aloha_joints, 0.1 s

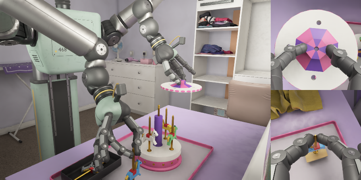R joints 107 22 -126 109 -61 -47 -88, 653 -148 134, 78 -13 -61, -13 -99 5, 1, tips 0 -11 145, 23 78 145, 0 8 146, -23 78 145. L joints 135 32 -129 129 -66 -13 -81, 548 204 242, 56 14 -81, 17 -98 -5, 26, tips 0 24 145, 23 -89 140, 0 -20 146, -23 -77 145. Torso joints 653. Camera 950 -429 373, -69 68 -23, 70 71 0
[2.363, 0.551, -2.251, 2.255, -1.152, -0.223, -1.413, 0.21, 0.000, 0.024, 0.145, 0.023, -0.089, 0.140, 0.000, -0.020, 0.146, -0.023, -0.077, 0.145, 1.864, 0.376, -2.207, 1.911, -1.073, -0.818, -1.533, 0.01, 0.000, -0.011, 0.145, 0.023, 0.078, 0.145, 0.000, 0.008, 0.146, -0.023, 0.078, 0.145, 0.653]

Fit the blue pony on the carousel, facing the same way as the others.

[2.364, 0.550, -2.251, 2.255, -1.152, -0.223, -1.413, 0.09, 0.000, 0.013, 0.141, 0.023, -0.088, 0.140, 0.000, -0.005, 0.141, -0.023, -0.077, 0.146, 1.855, 0.373, -2.212, 1.906, -1.065, -0.825, -1.536, 0.00, 0.000, -0.003, 0.141, 0.023, 0.078, 0.144, 0.000, -0.007, 0.139, -0.023, 0.078, 0.145, 0.653]
